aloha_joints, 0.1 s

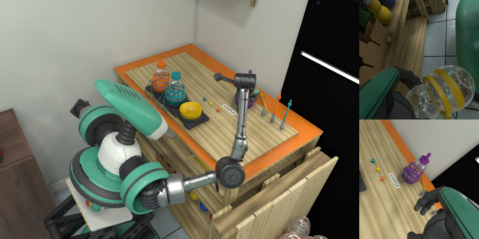R joints 122 28 -33 80 71 -114 12, 594 -164 1085, 0 1 -100, 87 50 1, 40, tips 15 20 125, 24 74 126, 6 74 125, -10 40 66, -22 39 59. L joints 14 73 -45 118 48 -40 -8, 301 265 407, -27 23 -93, -54 76 35, 57, tips 13 -10 125, 24 -83 125, 5 -82 125, -10 -43 56, -22 -42 51. Torso joints 55. Base. Camera -162 -789 1848, 44 61 -66, 82 -57 2
[0.247, 1.267, -0.786, 2.059, 0.846, -0.696, -0.133, 0.60, 0.013, -0.010, 0.125, 0.024, -0.083, 0.125, 0.005, -0.082, 0.125, -0.010, -0.043, 0.056, -0.022, -0.042, 0.051, 2.131, 0.490, -0.584, 1.391, 1.236, -1.994, 0.214, 0.41, 0.015, 0.020, 0.125, 0.024, 0.074, 0.126, 0.006, 0.074, 0.125, -0.010, 0.040, 0.066, -0.022, 0.039, 0.059, 0.055, 0.000, 0.000, 0.000]

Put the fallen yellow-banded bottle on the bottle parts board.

[0.239, 1.381, -0.782, 2.132, 0.895, -0.703, -0.181, 0.44, 0.017, -0.050, 0.115, 0.022, -0.062, 0.122, 0.005, -0.063, 0.121, -0.010, -0.042, 0.056, -0.022, -0.042, 0.050, 2.131, 0.489, -0.584, 1.391, 1.235, -1.993, 0.213, 0.41, 0.015, 0.020, 0.125, 0.024, 0.074, 0.126, 0.006, 0.074, 0.126, -0.010, 0.040, 0.065, -0.022, 0.039, 0.060, 0.055, 0.000, 0.000, 0.000]
